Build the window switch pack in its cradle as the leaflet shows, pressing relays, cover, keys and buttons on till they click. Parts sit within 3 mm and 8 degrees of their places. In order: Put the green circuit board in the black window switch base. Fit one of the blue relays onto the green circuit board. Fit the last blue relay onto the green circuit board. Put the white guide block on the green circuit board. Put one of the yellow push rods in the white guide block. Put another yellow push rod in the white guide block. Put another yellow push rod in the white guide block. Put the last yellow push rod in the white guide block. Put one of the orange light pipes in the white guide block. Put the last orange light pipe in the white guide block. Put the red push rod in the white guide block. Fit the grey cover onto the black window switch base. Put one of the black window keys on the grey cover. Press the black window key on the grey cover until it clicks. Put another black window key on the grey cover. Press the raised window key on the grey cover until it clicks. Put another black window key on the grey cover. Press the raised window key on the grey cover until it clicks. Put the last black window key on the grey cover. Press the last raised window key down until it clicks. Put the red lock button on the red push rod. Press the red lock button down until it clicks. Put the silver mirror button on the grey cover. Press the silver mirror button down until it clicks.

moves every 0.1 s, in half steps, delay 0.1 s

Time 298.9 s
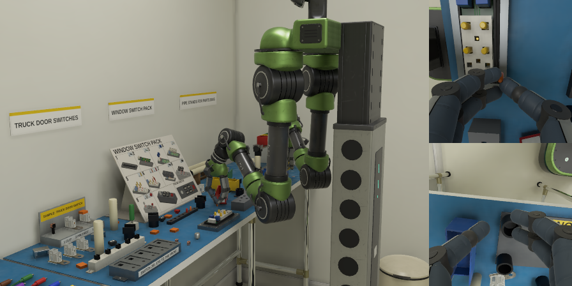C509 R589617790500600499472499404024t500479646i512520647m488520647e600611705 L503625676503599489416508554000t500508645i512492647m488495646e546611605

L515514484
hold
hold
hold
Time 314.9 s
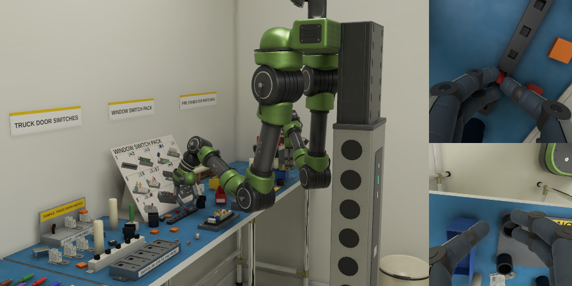C509 R589617790500600499472499404024t500479646i512520647m488520647e600611705 L473634688507599493401508513000t500508645i512490647m488495646e533607623

L554468481500508500500
L580474473500516500500
L601476466500522498500
L614478462500526498500
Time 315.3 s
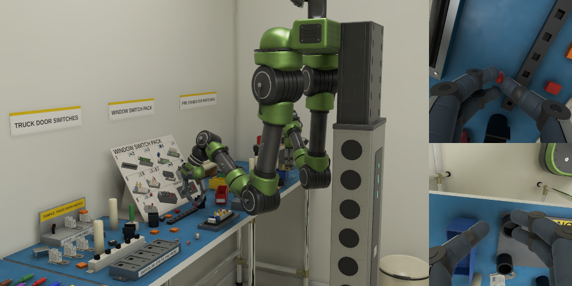C509 R589617790500600499472499404024t500479646i512520647m488520647e600611705 L481629685507600493402508517000t500508645i512490648m488495646e537609620

L618480461500526498500
L605486465500524500500
L588492470500520500500
L564504478
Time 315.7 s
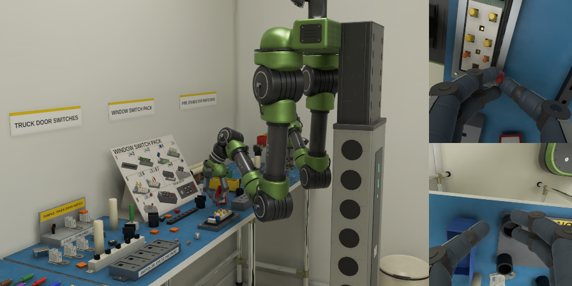C509 R589617790500600499472499404024t500479646i512520647m488520647e600611705 L501625679506600492406508532000t500508645i512490648m488495646e545611609

L543514485498506498500
L524512492
hold
Lt500497499i500507497
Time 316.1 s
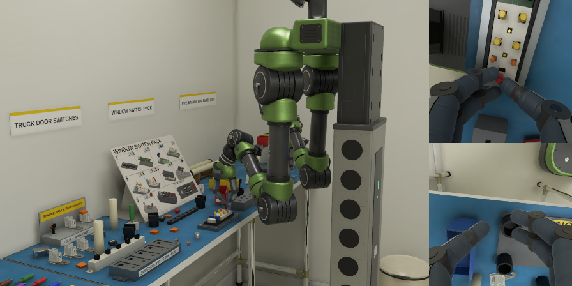C509 R589617790500600499472499404024t500479646i512520647m488520647e600611705 L511627676505599491408508538000t500508645i512490648m488495646e548611602

hold
L500500498
hold
L500502498502498500500
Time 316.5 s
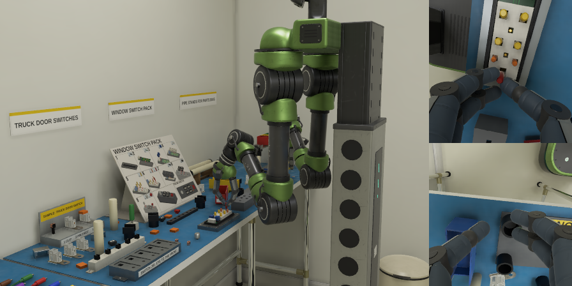C509 R589617790500600499472499404024t500479646i512520647m488520647e600611705 L511627676506599491408509538000t500508646i512490647m488495646e548611602

L498504498502496500500
L498504498
L500504498
L502504498
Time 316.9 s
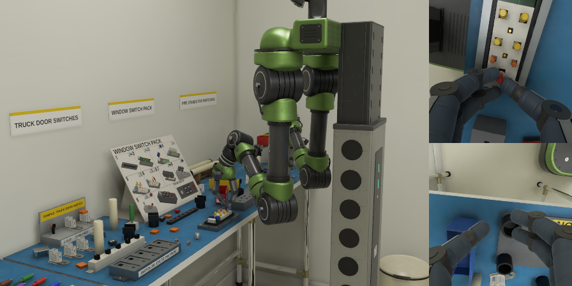C509 R589617790500600499472499404024t500479646i512520647m488520647e600611705 L510628676506599492407508536000t500508646i512490647m488495646e548611602

L502506498
L500508498
L500510498
L500510498
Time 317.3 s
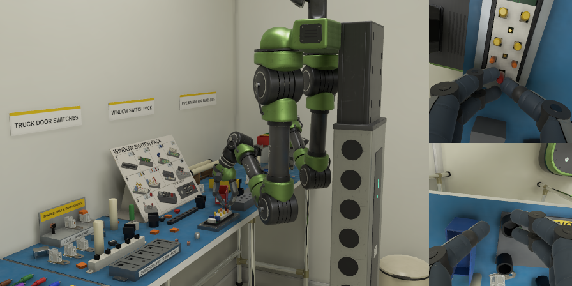C509 R589617790500600499472499404024t500479646i512520647m488520647e600611705 L510629676506599492407508536000t500508646i512490647m488495646e548611601

L502510498
hold
hold
hold
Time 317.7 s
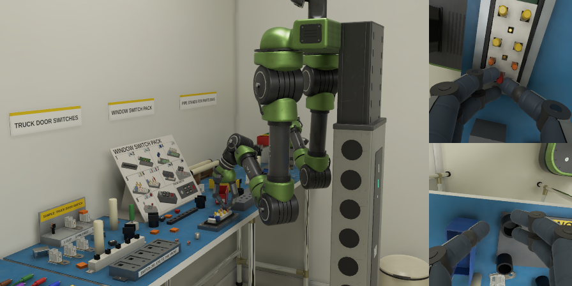C509 R589617790500600499472499404024t500479646i512520647m488520647e600611705 L510631676506599492407508536000t500508646i512490647m488495646e548611600

hold
L500500498
hold
hold
hold
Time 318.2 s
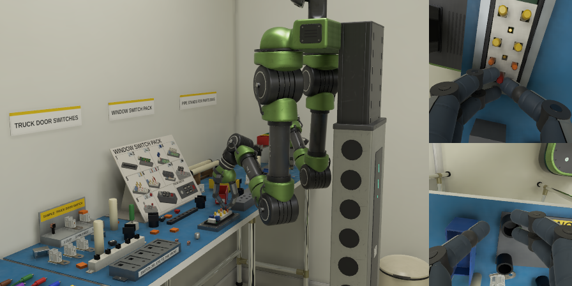C509 R589617790500600499472499404024t500479646i512520647m488520647e600611705 L510631676506599492407508536000t500508646i512490647m488495646e548611600

hold
hold
hold
hold
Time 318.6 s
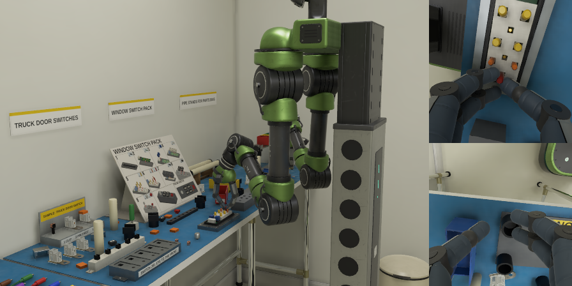C509 R589617790500600499472499404024t500479646i512520647m488520647e600611705 L510631676506599492407508536000t500508646i512490647m488495646e548611600

hold
hold
hold
hold
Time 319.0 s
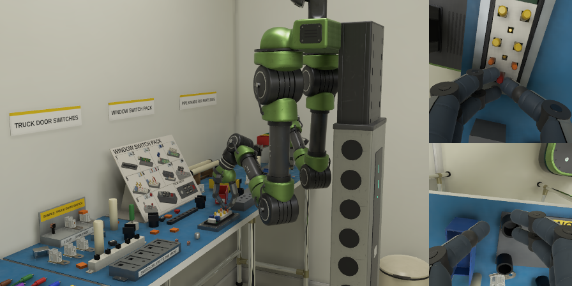C509 R589617790500600499472499404024t500479646i512520647m488520647e600611705 L510631676506599492407508536000t500508646i512490647m488495646e548611600

hold
hold
hold
hold
hold
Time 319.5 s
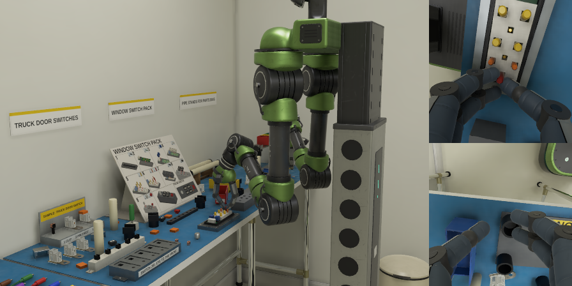C509 R589617790500600499472499404024t500479646i512520647m488520647e600611705 L510631676506599492407508536000t500508646i512490647m488495646e548611600

hold
hold
hold
hold
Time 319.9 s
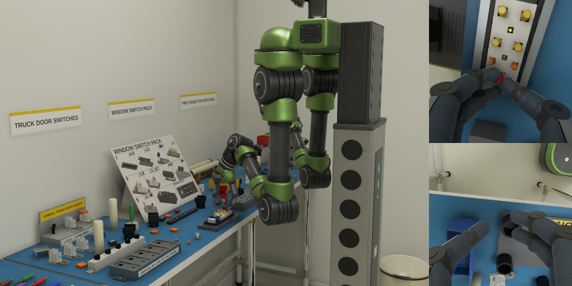C509 R589617790500600499472499404024t500479646i512520647m488520647e600611705 L510631676506599492407508536000t500508646i512490647m488495646e548611600

hold
hold
hold
hold
hold
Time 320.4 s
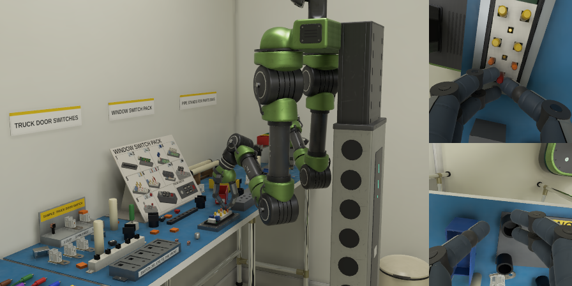C509 R589617790500600499472499404024t500479646i512520647m488520647e600611705 L510631676506599492407508536000t500508646i512490647m488495646e548611600

hold
hold
hold
hold
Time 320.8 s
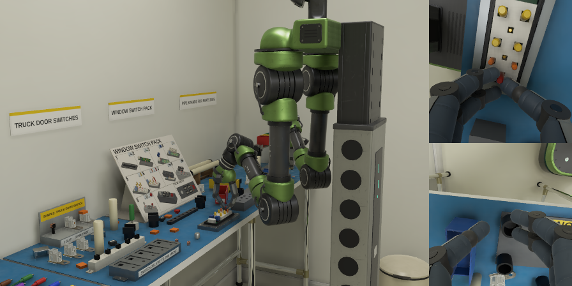C509 R589617790500600499472499404024t500479646i512520647m488520647e600611705 L510631676506599492407508536000t500508646i512490647m488495646e548611600

hold
hold
Lt500498499i500504498
Lt500499500i500501500
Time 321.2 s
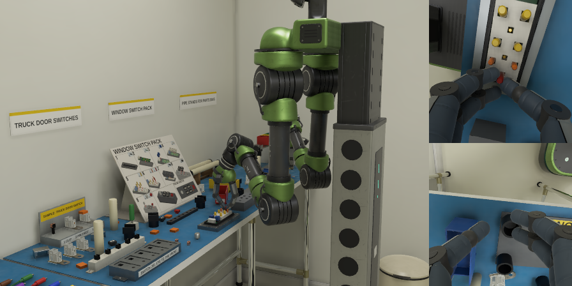C509 R589617790500600499472499404024t500479646i512520647m488520647e600611705 L510631676506599492407508536000t500508646i512490647m488495646e548611600

Lt500501500i500499500m500499500
Lt500503500i500498500m500497500
Lt500505500i500497499m500495500
Lt500507500i500495499m500493500
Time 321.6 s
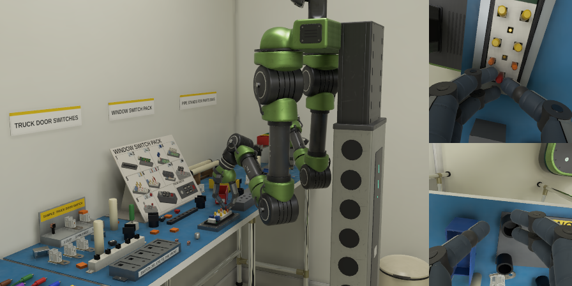C509 R589617790500600499472499404024t500479646i512520647m488520647e600611705 L510631676506599492407508536002t500509645i512488648m488493645e548611600

Lt500507500i500496500m500494501
Lt500507500i500498500
L502494498m500497501
L504480503t500504501i500501500
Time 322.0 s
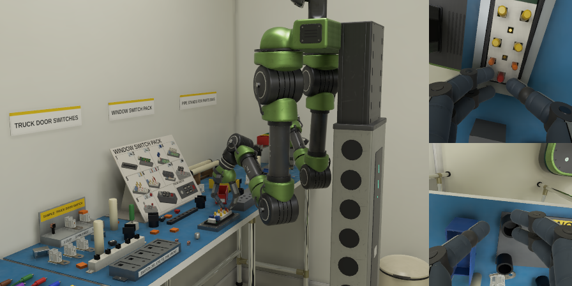C509 R589617790500600499472499404024t500479646i512520647m488520647e600611705 L510631676506599492407508536013t500516645i512485647m488487646e548611600

L510468516t500508500i500494499m500492500
L522466538502502500500t500514500i500485500m500484500
L534472561504504501500t500520500i500477500m500477500
L547482583506506501500t500521500i500476500m500476500
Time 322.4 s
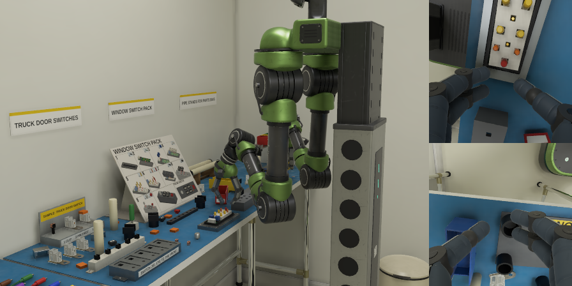C509 R589617790500600499472499404024t500479646i512520647m488520647e600611705 L513626680506600492407508537033t500527645i512477647m488477646e547611604

L552494598506506501500i500484500
L557506605506508501500
L556514603506508503500
L553520596508506501500
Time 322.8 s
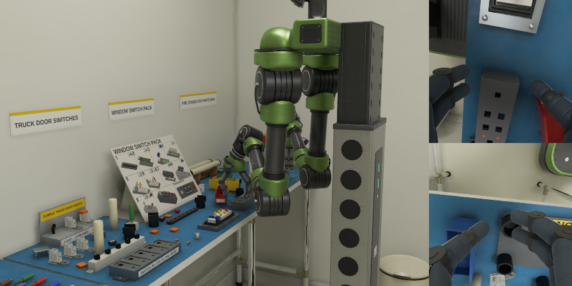C509 R589617791500600499472499404024t500479646i512520647m488520647e600611705 L522626698504600495409506541070t500544645i512458647m488457646e546610617

L547522583506506501500
L536520563506504501500
L524514540
L513506520
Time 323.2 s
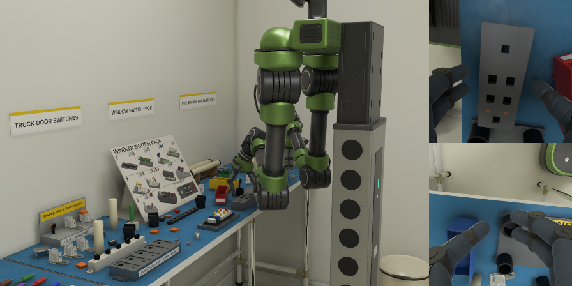C509 R589617791500600499472499404024t500479646i512520647m488520647e600611705 L530629712503600498410504544071t500545645i512457647m488457646e547608626

hold
hold
hold
L500510498500502500500
L500522498500504500500
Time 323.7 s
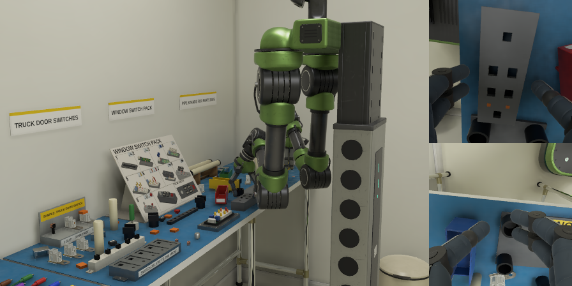C509 R589617790500600499472499404024t500479646i512520647m488520647e600611705 L531630714503600498410503544071t500545645i512457647m488457646e547607628

L500528498
L500524498
L501516496
hold
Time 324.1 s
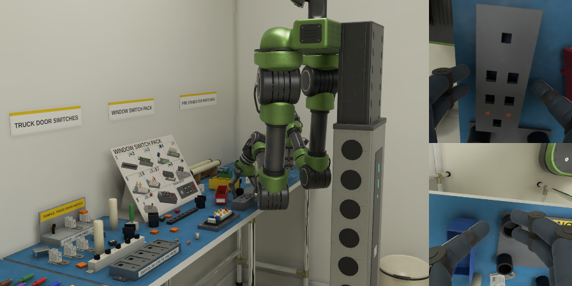C509 R589617790500600499472499404024t500479646i512520647m488520647e600611705 L531634714503600498411504546071t500545645i512457647m488457646e547608626

hold
hold
Lt500496500i500504500m500504500
Lt500495500i500505500m500505500
Lt500495500m500505500
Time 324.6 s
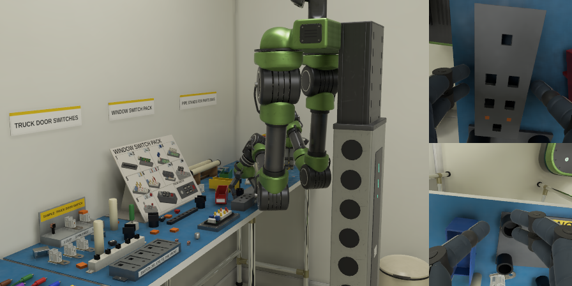C509 R589617790500600499472499404024t500479646i512520647m488520647e600611705 L531635714503600498411503546068t500543645i512459647m488458646e547608626

Lt500495500i500505500m500505500
Lt500495500i500505500m500505500
Lt500495500i500505500m500505500
Lt500495500i500505500m500505500
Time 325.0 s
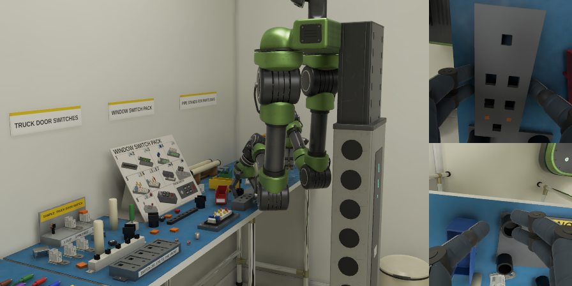C509 R589617790500600499472499404024t500479646i512520647m488520647e600611705 L531635714503600498411503546058t500538645i512463647m488463646e547608626

Lt500499500i500505500m500505500
Lt500496499i500503499m500503499
Lt500487497i500509498m500508498
Lt500478494i500515496m500514497
Lt500477494i500517496m500516497
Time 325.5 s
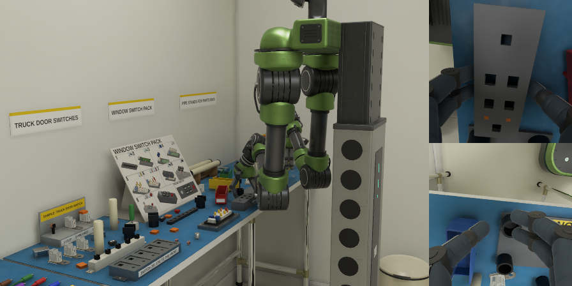C509 R589617790500600499472499404024t500479646i512520647m488520647e600611705 L531635714503600498411503546051t500535645i512466647m488466646e547608626

L500496498i500518496m500517497
L500478498
L498456498
L495426495
